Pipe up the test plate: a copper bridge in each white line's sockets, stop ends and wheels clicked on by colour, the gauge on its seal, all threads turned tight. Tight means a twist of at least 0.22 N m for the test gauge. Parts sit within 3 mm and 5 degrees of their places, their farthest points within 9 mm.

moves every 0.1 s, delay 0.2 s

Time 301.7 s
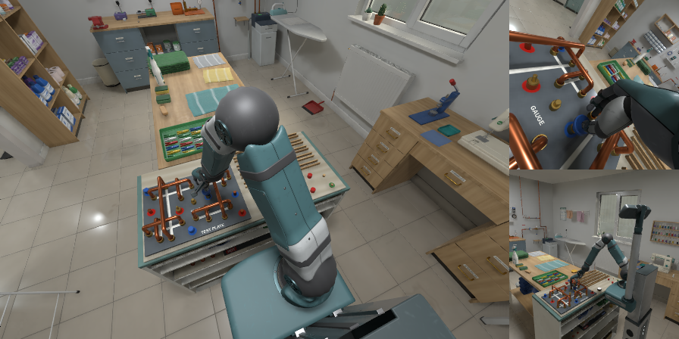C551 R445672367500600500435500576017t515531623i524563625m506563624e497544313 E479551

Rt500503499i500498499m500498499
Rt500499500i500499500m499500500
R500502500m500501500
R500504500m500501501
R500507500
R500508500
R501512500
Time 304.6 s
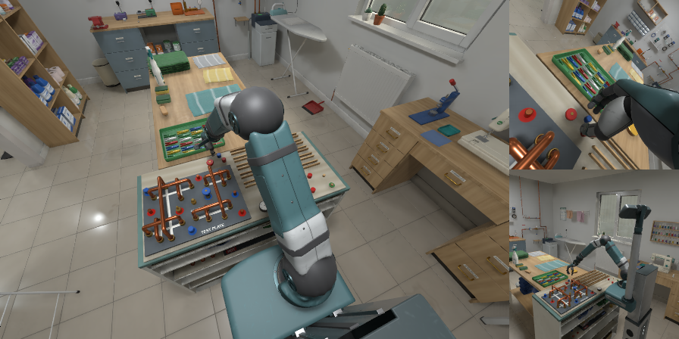C551 R450659412500600499452501588032t515523624i524571625m506570626e500553328 E479551

R504540523
R502532511
R501520503
R500511500
hold
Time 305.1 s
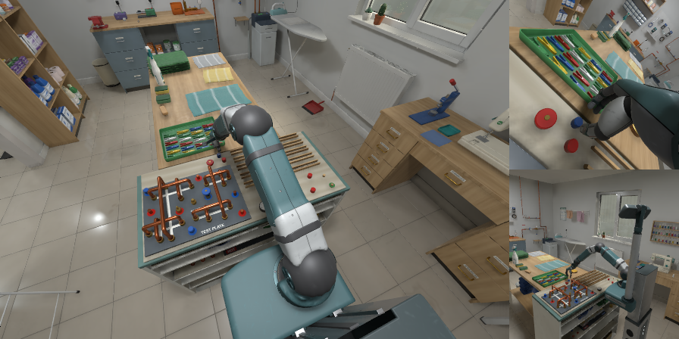C551 R453677431501600499458501591032t515523624i524571625m506570626e498571342 E479551

R500501500
hold
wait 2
R500504500
R500508501
R499512501
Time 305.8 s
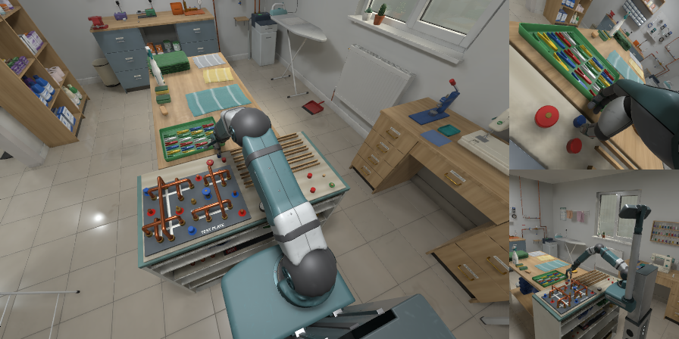C551 R453680431500600500458500591032t515523624i524571625m506570626e497573343 E479551

R499514501t500506500i500495500m500494500
R500514500
R501512500t500505500i500495500m500494500
R501509500t500505500i500495500m500494500
R500506500t500499500i500495500m500494500
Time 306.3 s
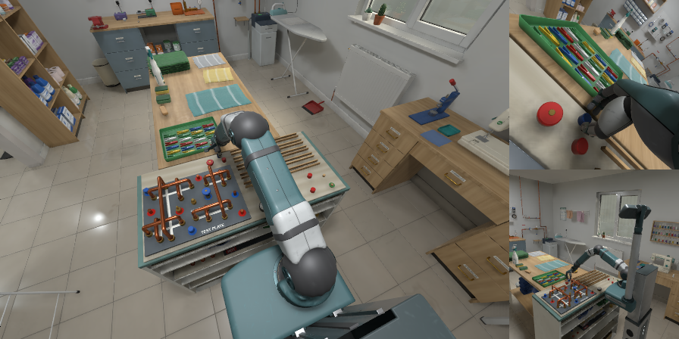C551 R452685431500600500458500591026t515526624i524568625m506567626e497577345 E479551

R500503500i500495500m500494500
Rt500505499i500499500m500498499
Rt501513497i499498499m500498498
R500499500t501517495i499496498m500497497
R499493500t501512497m500497498
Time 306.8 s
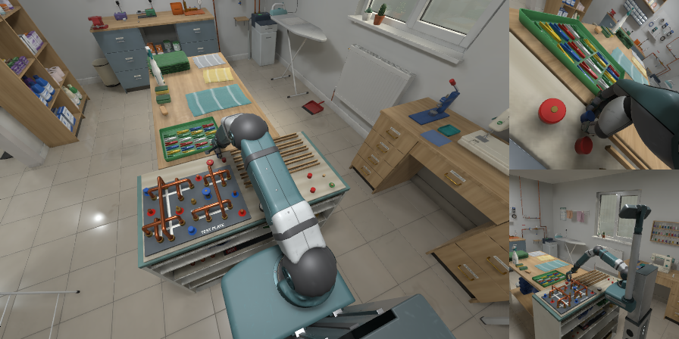C551 R453689431500600500458500591017t515528625i524562626m506559626e496579346 E479551

R500485500i499493498m500495498
R501472497
R504462492
R510457477
R517460459t501512497i499493498
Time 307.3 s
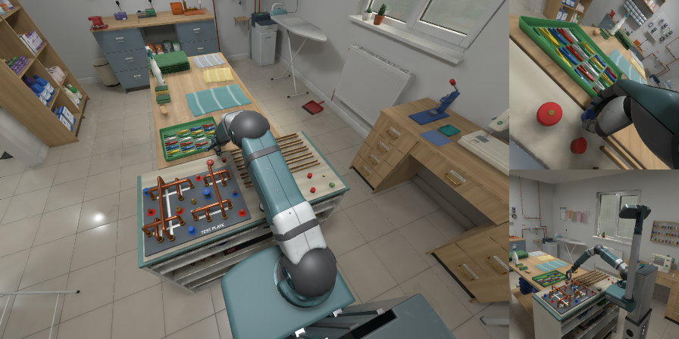C551 R453682431500600500458500591015t515532624i524563625m507560625e497574344 E479551

R522469445m499495498
R525480439t502514496i499492498m499494498
R526488436499499500500t502515495i498491497m499493497
R527493435
R527499434499499499500
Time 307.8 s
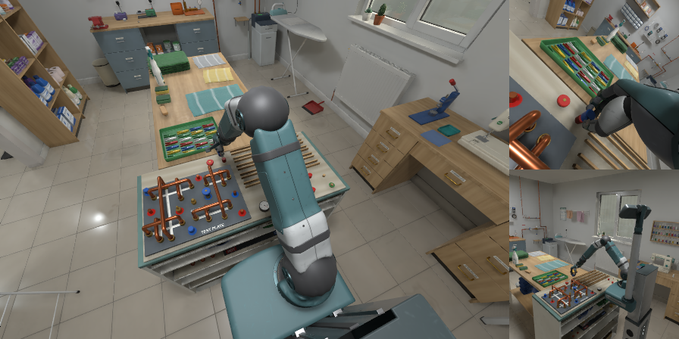C551 R461664409500600501457499590014t515532624i524563626m506560625e504550327 E479551

R526506436499499499500m500494498
R523518444499499499500
R519528455499499500500
R512530471
R505527486
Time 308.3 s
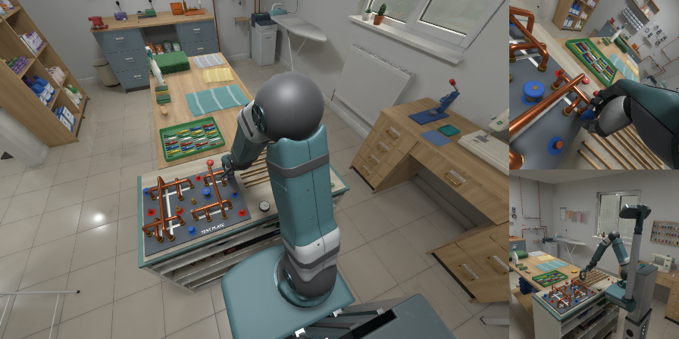C551 R475665376500600501456499590014t515532624i524563625m506559625e511538311 E479551

R501519495
R500510499
hold
hold
hold
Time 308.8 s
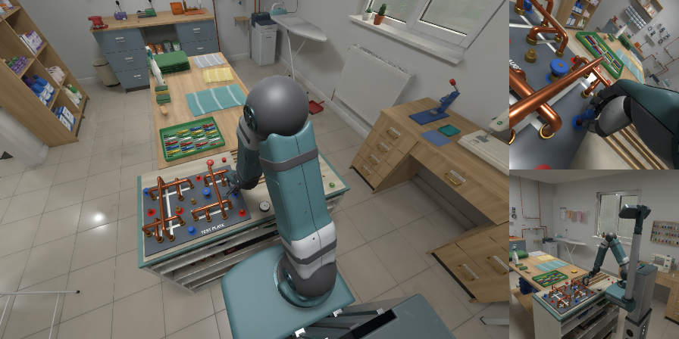C551 R478677367500600500455500589014t515532624i524563625m506559625e508542316 E479551

hold
hold
R502502501
R502503501
R502504501500500500500
R501504500
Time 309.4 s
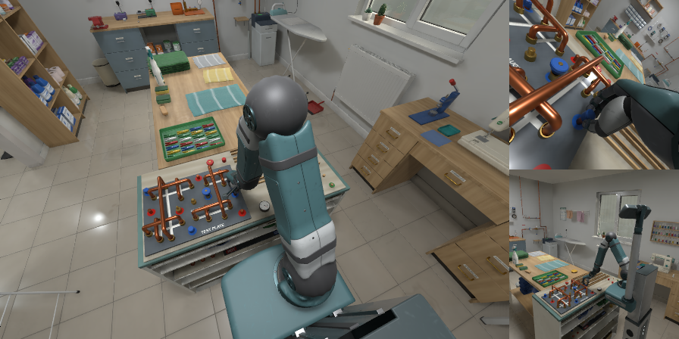C551 R478678368500600500455500589014t515532624i524563625m506559625e508542317 E479551

R501504500
R501503500
R500503501
R499503501
R499503500
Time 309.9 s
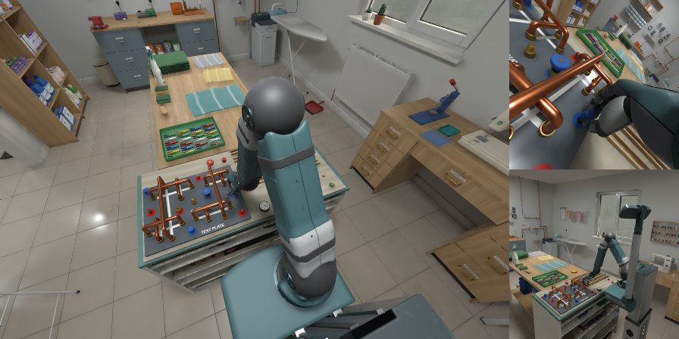C551 R479680368500600500455500590014t515532624i524563625m506559625e507543319 E479551

R500503499
R500503499
R501504499
R501505499
R501505500
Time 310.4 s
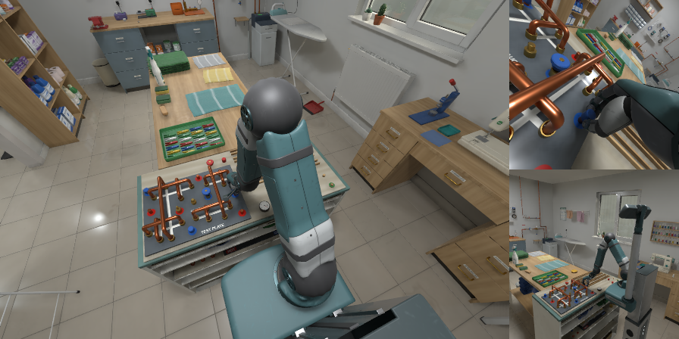C551 R478680368500600500455500590014t515532624i524563625m506559625e507544320 E479551

hold
R500505500
hold
hold
hold
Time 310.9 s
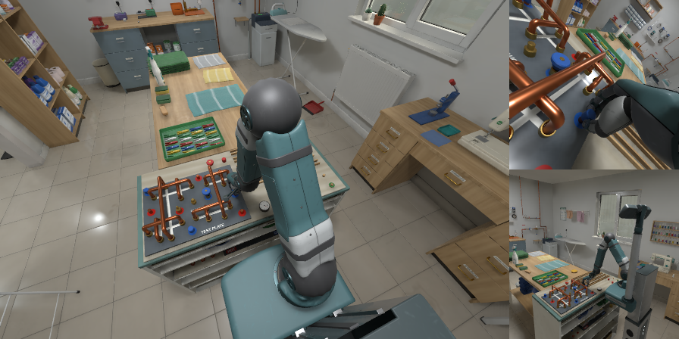C551 R478681368500600500455500590014t515532624i524563625m506559625e506544320 E479551

hold
Rt503526490i498485495m500490496
R500503500t505540480i497478491m499483491
R500505500t506543476i496475489m499481489
R500506500t507543476
R500508500i494473488m502487493
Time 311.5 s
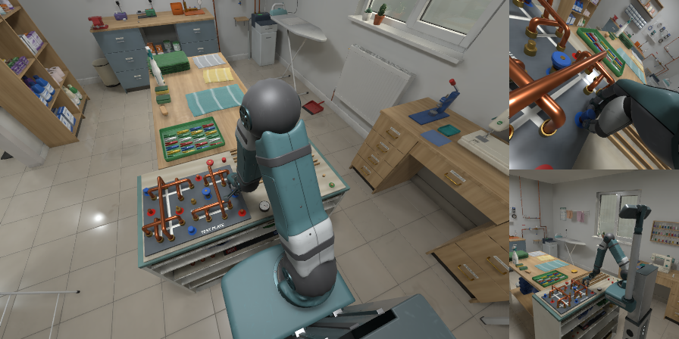C551 R478682368500600500455500590011t514533624i525562625m504557625e506545321 E479551

R499510500i496471487
R498511499t507541476i496475489m498484490
R497511497t511538478i494474489m496486492
R499509496t513533481m497485492
R500509496
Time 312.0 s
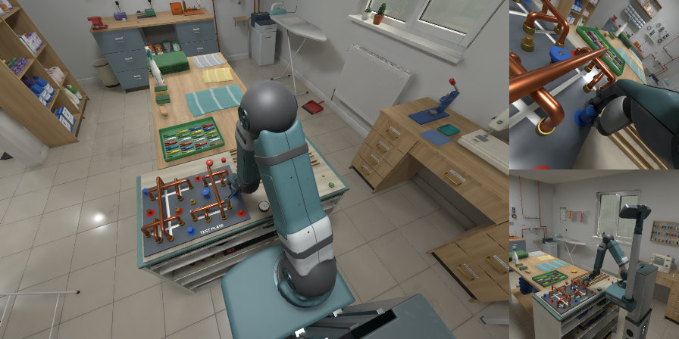C551 R478684368500600501456499590000t507545619i525560624m508551621e505547322 E479551

Ri495476489m498481489
R500508497
Ri495476490
Rt515530482m499479487
hold
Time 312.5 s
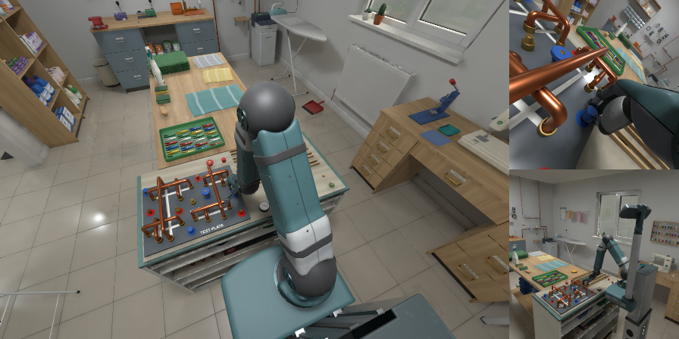C551 R478685369499600501456498590000t505548618i527557624m505554625e504548324 E479551

Ri495476489m499478487
Rt516529483m498479487
R501503496t514518492i497484493m499487492
R501501496499499498500t510496502i498499498m500502498
R501501496t507480505i500510500m500513500
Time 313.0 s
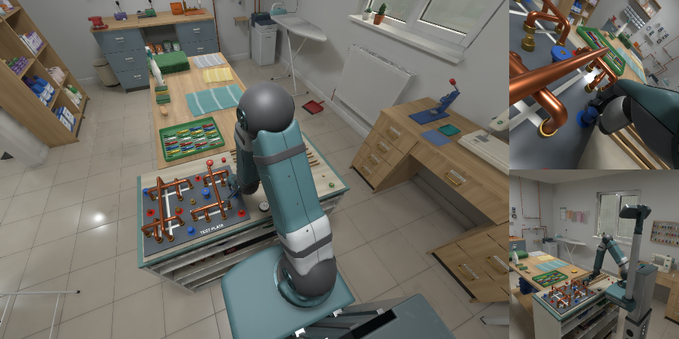C551 R478685369499600501456498590000t504549618i525557625m506554625e504548324 E479551

R501500496t507478506i500511500m501513501
R501496497t510476505i500510500
R500489500500500500500t512484502i499504500
R501481501t506496501
R501478501t501508501i499496501m500495500
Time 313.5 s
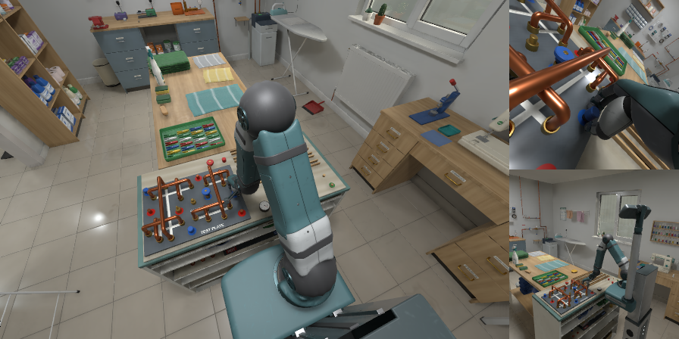C551 R478685368500600500455500589022t509530623i525567625m506567625e505547323 E479551

R499483501t498508500i500496500
R497491503t499507500i500495500m500495500
R495497505t500503499i500498499m500499499
R494500504500499500500t500507498i499496499m500497498
R495501504t500502499i500499500m500498499
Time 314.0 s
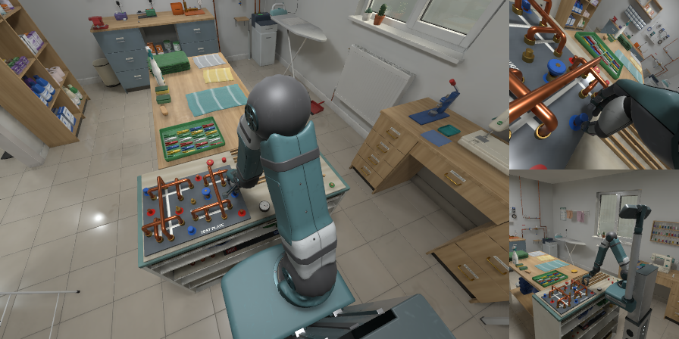C551 R478676368500600500455500589022t515528625i524566625m506564626e509541316 E479551

R496502503t500506498i500497499m500496499
R497502501t501510497i500495499m500495499
Rt501512496i499494498m500495498
R500500500t501508498i499496499m500496499
Rt499492503i500504502m500504502
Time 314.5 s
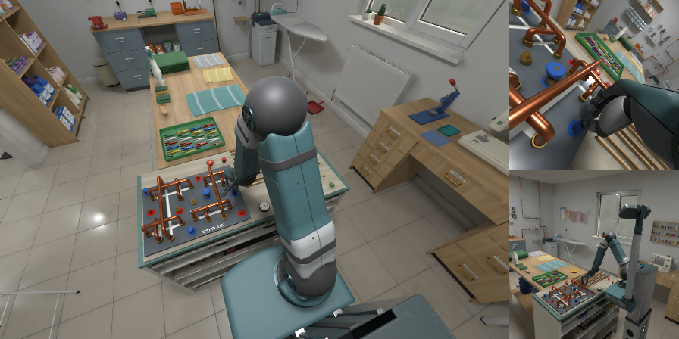C551 R476676370500600500454500589011t516535623i524562624m506560624e508542317 E479551

Rt499488504i501505502m500506502
Rm500506502
R500502500
R500504500
R500506500
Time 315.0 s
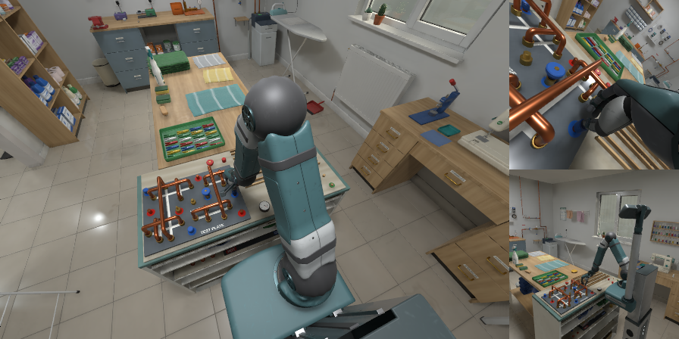C551 R476676370500600500454500589013t515533624i524562625m506561625e508542317 E479551

R500508500
R500512500t499499501
R500514501
R500515501t498501500
R501515500
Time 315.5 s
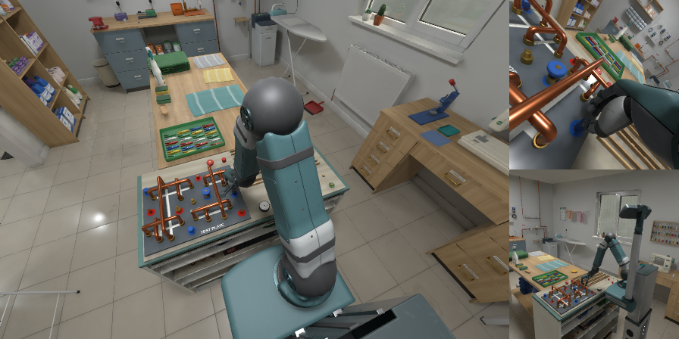C551 R475678371500600500454500589016t516531624i524562625m506562625e506543319 E479551

R501516500
R501516501t498499501
R501516502
Rt499498502
R501516501
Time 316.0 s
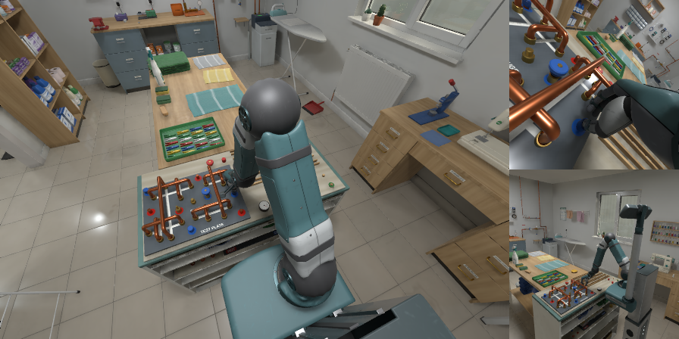C551 R475679371500600500454500589015t515533623i524562625m506562625e505544320 E479551

hold
Rt499497502
Rt499496502
Rt499495502
R502514501t499491502i500502500m500502500
R502510501t500490502
R502501500t500489502
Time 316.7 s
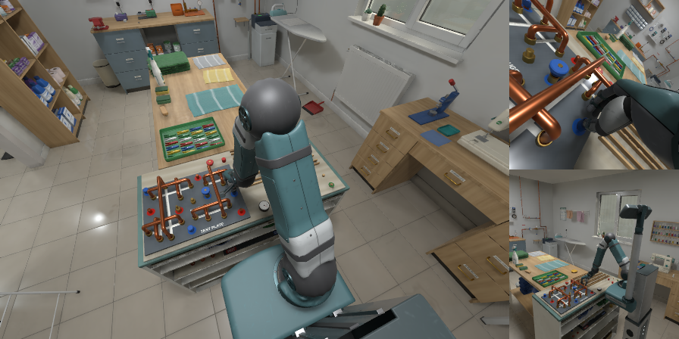C551 R475679371500600500454500589013t515534624i524562625m506562625e505544320 E479551

R502490499t499489502
R501475500t499491502
R501462500t500501499
R501460500t501505499
R500463500
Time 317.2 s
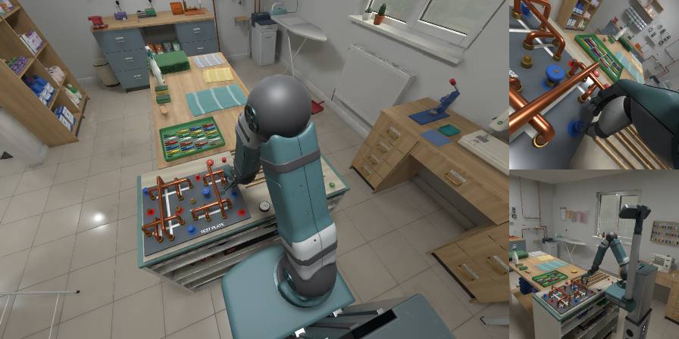C551 R475672370500600500454500589027t514523626i524564625m506564625e509541314 E479551

R500471500t500503499
R500480500
R500489500
hold
hold
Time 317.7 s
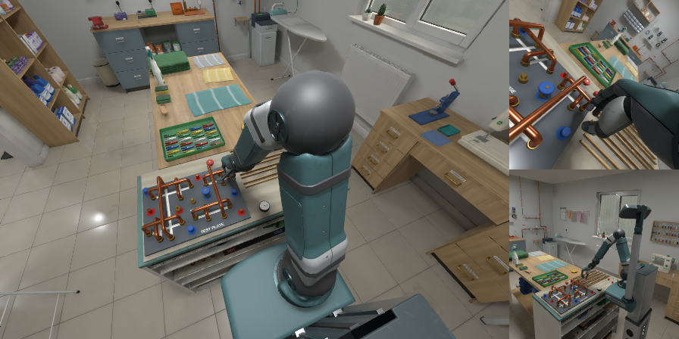C551 R476656370500600500454500589021t515529624i524564625m506564625e516533300 E479551

hold
hold
B499500500
B491500500
B476500499
B461500500
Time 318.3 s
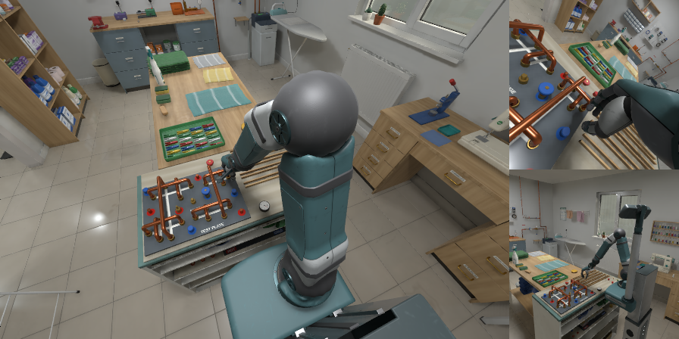C551 R476656370500600500454500589021t515529624i524564625m506564625e517533299 E479551

B451500500
B450500500
B456500500
B469500500
B485500500
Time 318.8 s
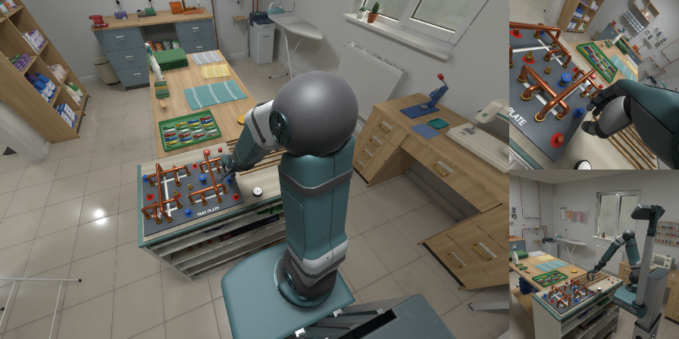C551 R476655370500600500454500589021t515529624i524564625m506564625e516533302 E479551

hold
hold
hold
hold
hold
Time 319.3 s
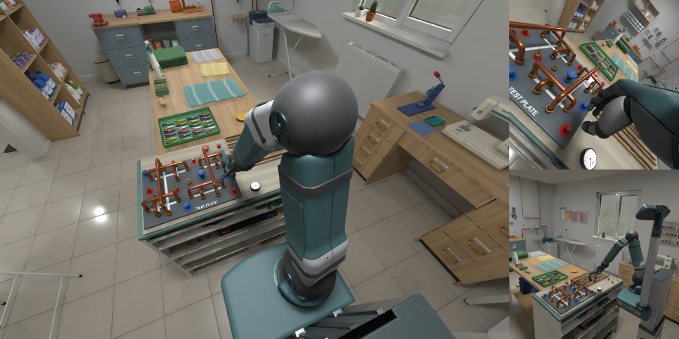C551 R476656370500600500454500589021t515529624i524564625m506564625e517533299 E479551

hold
R505501503500502500500
R512502507500504500500
R523505515500507500500
R534509522500510500500t500494500i500506500m500506500
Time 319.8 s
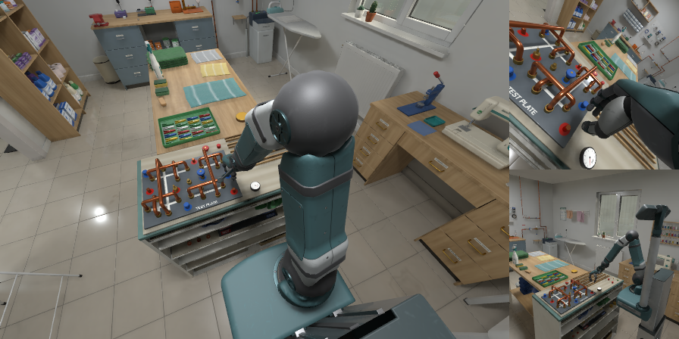C551 R477656371500600500456500590021t515529624i524564625m506564625e517533300 E479551

R545512529500513500500
R553513534500515500500
R557513536500516499500
R559514536500515499500
R560514536501515499500
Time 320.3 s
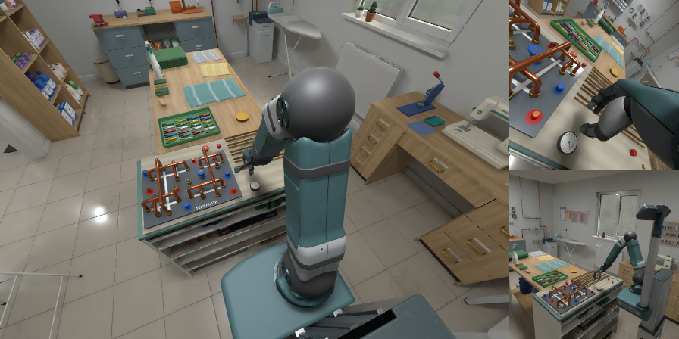C551 R498661384499600500477500597032t515523624i524570625m506570625e520535308 E479551

R560514537501514499500
R560514536500513499500
R560514536500513500500
R560514536501512500500
R559514535501511499500
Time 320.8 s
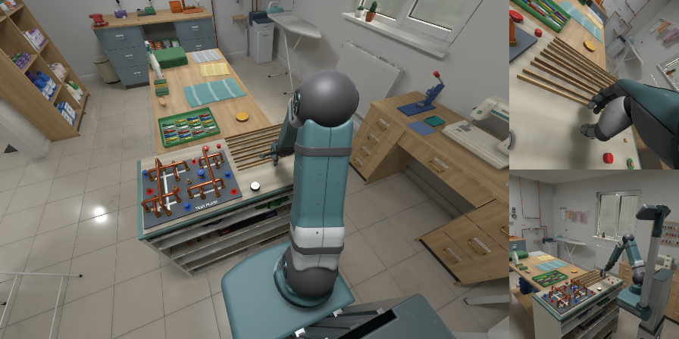C551 R528669403500600499502501600032t515523624i524570625m506570625e529543323 E479551

R555515533501510499500
R549515529500508500500
R537513521500506500500
R526510514501504499500
R515507508
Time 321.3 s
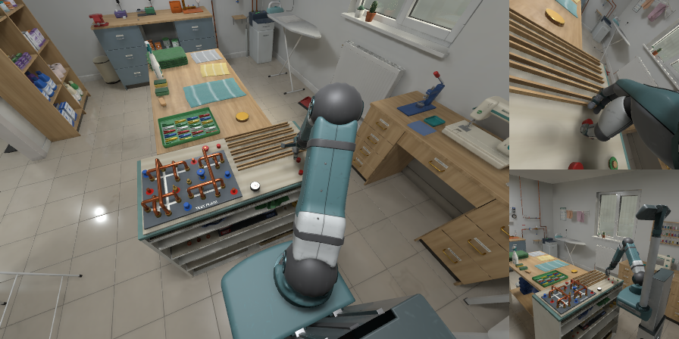C551 R555676420500600499520501598032t515523624i524570625m506570625e541554335 E479551

R507505504
hold
R501501500
hold
hold
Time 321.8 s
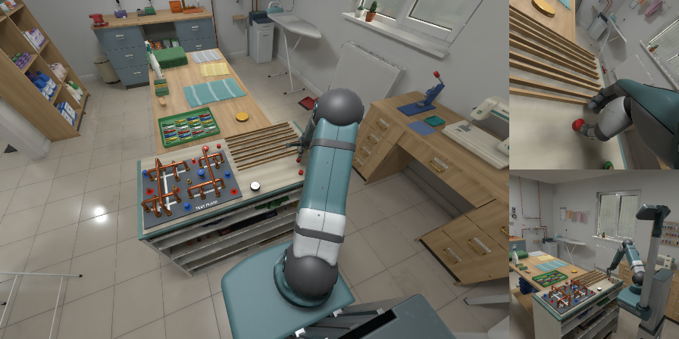C551 R560679423500600500523500597032t515523624i524570625m506570625e544559339 E479551

hold
R500503497
R500507495500501501500
R500512496
R500514498500500500500t500505500i500496500m500495500
R500514499
R500513499i500496500m500495500
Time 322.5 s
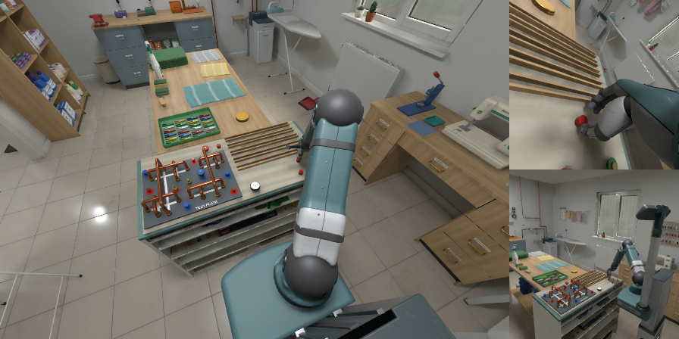C551 R560682421500600500524500597032t515523624i524570625m506570625e545560340 E479551

R500509500t500504500i500496500m500495500
R500505500i500496500m500495500
R500503500t500504500i500496500m500495500
Rt500499500i500495500m501500500
Rt500501500i499500500m500499500
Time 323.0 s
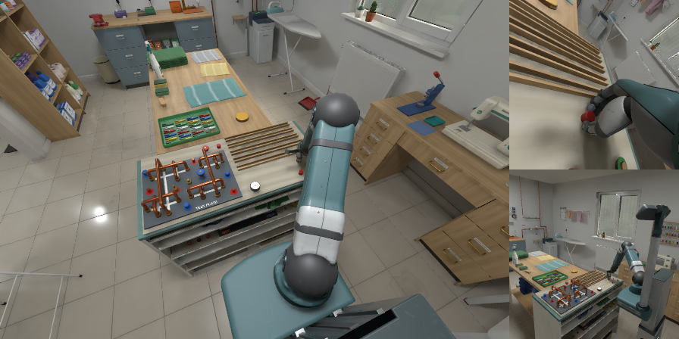C551 R560688421500600500523500597019t515529624i524564625m506563625e545563342 E479551

R500499500t501507498i499498499m500497498
R500494500t501513496i499496498m500494497
R499486499t501511497m500495498
R492476497500499500500
R483469495500497500500m499495498
